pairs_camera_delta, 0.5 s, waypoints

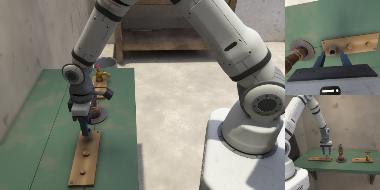R -189 108 839, -1 81 58, -1 58 -81, 48. Base. Camera 647, 1 -81 -58

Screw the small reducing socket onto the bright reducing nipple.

position x=+0 y=+32 z=+23 | base forward=+0 left=+0 turn_left=+0.0
